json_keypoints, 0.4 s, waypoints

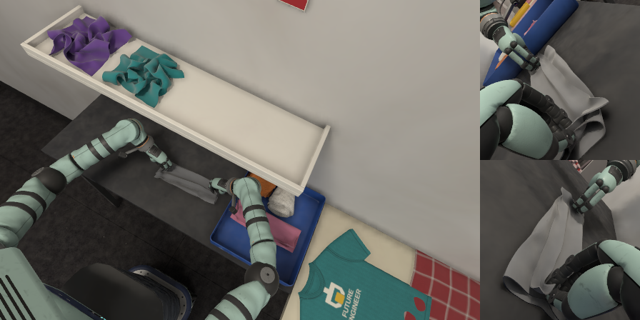R 587 -77 813, 0 9 -100, 8 99 9, 0, tips 13 38 101, 19 48 104, 4 46 104. L 568 155 821, 1 -8 -100, -6 99 -8, 0, tips 14 -37 102, 18 -48 104, 4 -48 104. Base. Camera 268 -220 1776, 45 11 -89, 46 -88 12
{"right": {"points": [586.7, -87.3, 932.3, 586.1, -86.8, 811.9, 587.8, -66.9, 813.6], "thumb": [13.3, 38.1, 101.4], "index": [18.7, 47.5, 104.3], "middle": [3.7, 46.3, 103.6]}, "left": {"points": [567.3, 165.3, 940.9, 567.3, 165.2, 820.5, 568.6, 145.4, 822.2], "thumb": [14.1, -37.2, 101.8], "index": [18.0, -48.0, 104.3], "middle": [3.5, -47.7, 103.8]}, "base": [0.0, 0.0, 0.000]}

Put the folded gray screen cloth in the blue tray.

{"right": {"points": [585.4, -87.4, 934.7, 584.9, -87.1, 814.3, 586.6, -67.3, 816.0], "thumb": [16.1, 58.3, 90.4], "index": [16.5, 29.9, 96.2], "middle": [3.6, 39.4, 100.4]}, "left": {"points": [567.1, 164.3, 943.3, 567.1, 164.2, 822.9, 568.3, 144.3, 824.5], "thumb": [15.1, -50.1, 95.7], "index": [17.0, -36.1, 99.3], "middle": [3.7, -44.3, 102.2]}, "base": [0.0, 0.3, 0.000]}
